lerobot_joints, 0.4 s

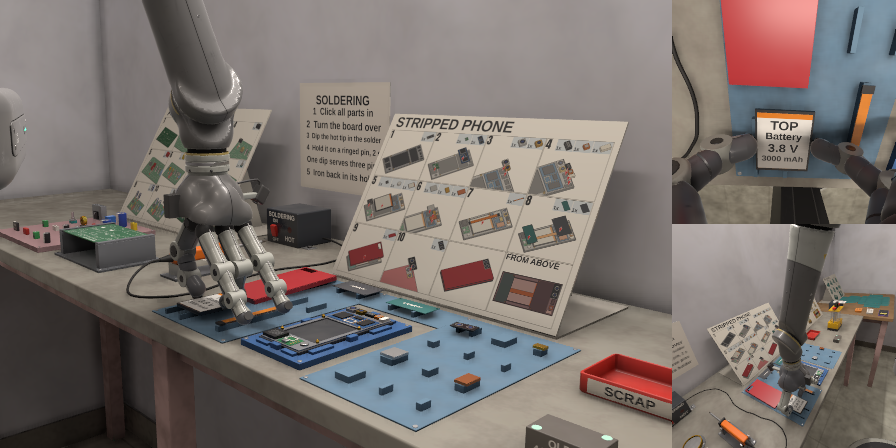R joints -56 45 -15 122 31 21 74, 380 291 20, 0 -1 -100, 37 -93 0, 53, tips 0 -39 162, 30 125 157, 0 37 164, -30 122 159. Torso joints 830. Base. Camera 204 -671 308, 35 92 -19, 94 -35 0
{"j1.pos": -56.2, "j2.pos": 44.9, "j3.pos": -15.3, "j4.pos": 121.5, "j5.pos": 30.7, "j6.pos": 21.1, "j7.pos": 73.7, "grip.pos": 35, "thumb_x.pos": 0.0, "thumb_y.pos": -39.1, "thumb_z.pos": 161.9, "index_x.pos": 30.3, "index_y.pos": 124.8, "index_z.pos": 156.9, "middle_x.pos": 0.0, "middle_y.pos": 37.3, "middle_z.pos": 164.1, "ring_x.pos": -30.3, "ring_y.pos": 122.3, "ring_z.pos": 159.1, "t1.pos": 829.8, "forward.pos": 0.0, "left.pos": 0.0, "turn_left.pos": 0.0}

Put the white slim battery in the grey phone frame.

{"j1.pos": -55.7, "j2.pos": 45.4, "j3.pos": -14.7, "j4.pos": 121.5, "j5.pos": 31.3, "j6.pos": 20.4, "j7.pos": 73.5, "grip.pos": 31, "thumb_x.pos": 0.0, "thumb_y.pos": -35.3, "thumb_z.pos": 158.5, "index_x.pos": 30.3, "index_y.pos": 124.3, "index_z.pos": 157.8, "middle_x.pos": 0.0, "middle_y.pos": 32.9, "middle_z.pos": 160.1, "ring_x.pos": -30.3, "ring_y.pos": 124.8, "ring_z.pos": 156.8, "t1.pos": 829.8, "forward.pos": 0.0, "left.pos": 0.0, "turn_left.pos": 0.0}
